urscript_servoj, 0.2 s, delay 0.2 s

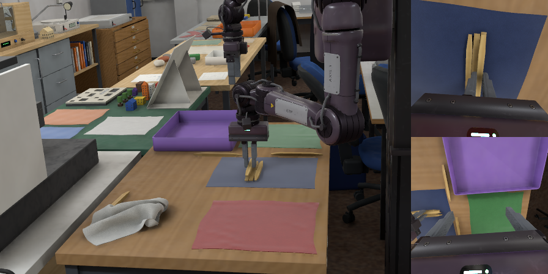R joints -37 132 19 120 -52 16 146, 409 -308 226, 0 0 -100, 0 -100 0, 110. L joints -2 5 -48 101 16 -96 122, 331 -20 28, 0 0 -100, 100 0 0, 11. Torso joints 838. Base. Camera 94 1630 618, 21 -93 -29, -98 -20 -7
servoj([-0.6406, 2.3009, 0.3287, 2.0980, -0.9078, 0.2776, 2.5512]) # right
rq_move(0) # right
servoj([-0.0268, 0.0836, -0.8452, 1.7607, 0.2875, -1.6806, 2.1303]) # left
rq_move(229) # left
set_torso([0.838])
set_base([0.000, 0.000, 0.0000])

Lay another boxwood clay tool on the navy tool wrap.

servoj([-0.0265, 0.0834, -0.8448, 1.7615, 0.2845, -1.6825, 2.1260]) # left
rq_move(178) # left
set_base([0.000, 0.000, 0.0001])
